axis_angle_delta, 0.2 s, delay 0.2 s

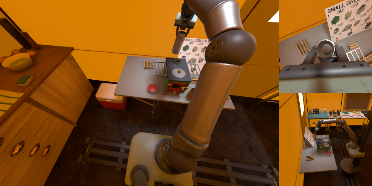R 727 -32 371, 45 -15 -88, -31 -95 0, 52. Base. Camera 4 159 668, 56 8 -82, 13 -99 0

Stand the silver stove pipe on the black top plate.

position: -7.6 -1.4 0.2; rotation: -0.04 -0.07 1.00 11.9; gripper: 4.1
base: 0.0 0.0 0.0
